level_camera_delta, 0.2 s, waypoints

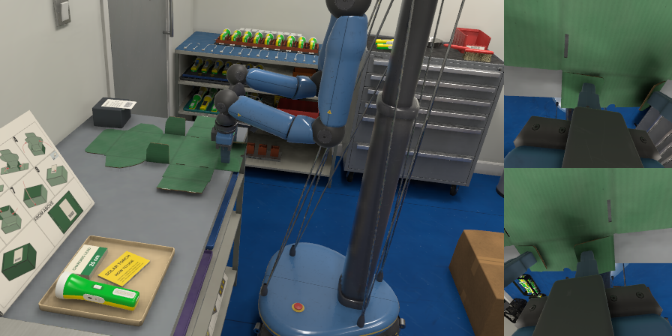R -21 708 1514, -2 98 -21, 11 21 97, 0. L -38 721 1374, 2 98 21, 12 -21 97, 0. Base. Camera 744, 3 48 88, 100 -7 0

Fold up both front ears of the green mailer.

R499515494500500500500 L489461488502498511501 B500500500
